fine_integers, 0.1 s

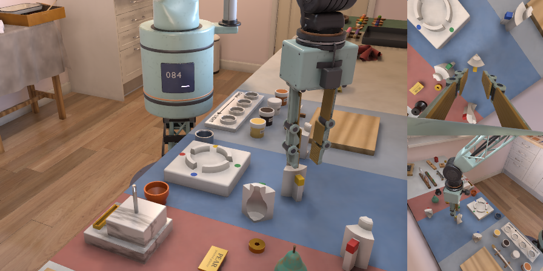R 853 274 127, 0 0 -100, -23 97 0, 44. Base. Camera 1586 12 558, -89 5 -46, 6 100 0
85332,27410,12705,-3654,31196,28,4352,0,0,0

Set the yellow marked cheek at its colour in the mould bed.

85326,27310,10305,-3656,31194,30,4350,12,-6,-2
